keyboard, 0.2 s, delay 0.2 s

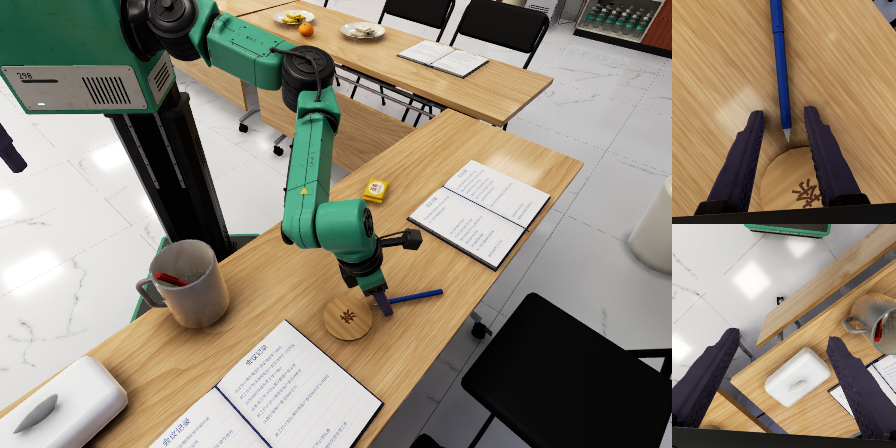R -454 285 376, 0 100 0, 100 0 5, 80. L 95 571 357, 33 94 7, 22 0 -97, 36. Camera 1337, 1 72 69, 100 -1 0

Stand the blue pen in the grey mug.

L> f1 s1 x36
